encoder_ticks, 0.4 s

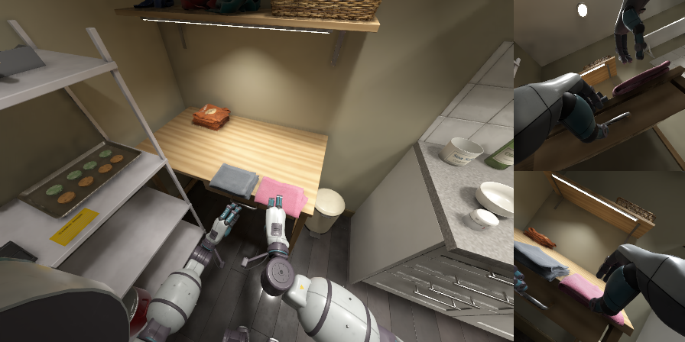R joints 24 31 -67 124 -61 -68 80, 501 23 887, 74 6 -67, 67 5 74, 50, tips 22 23 153, 30 94 155, 6 94 155. L joints -3 12 -3 85 -12 53 24, 529 196 752, 91 -37 -19, -17 8 -98, 40, tips 21 -28 153, 30 -88 155, 6 -88 154. Torso joints 532. Base. Head 12 48. Camera 152 17 1506, 65 14 -74, 21 -98 0
2316,2406,1290,3463,1356,1270,2956,50,22,23,153,30,94,155,6,94,155,2014,2187,2019,3017,1911,2655,2320,40,21,-28,153,30,-88,155,6,-88,154,532,0,0,2048,2184,2594

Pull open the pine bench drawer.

2317,2406,1291,3464,1356,1270,2955,50,22,23,153,31,93,155,6,94,155,2051,2188,1981,2982,1973,2653,2251,39,21,-28,153,30,-87,155,6,-88,154,531,0,0,2048,2184,2594
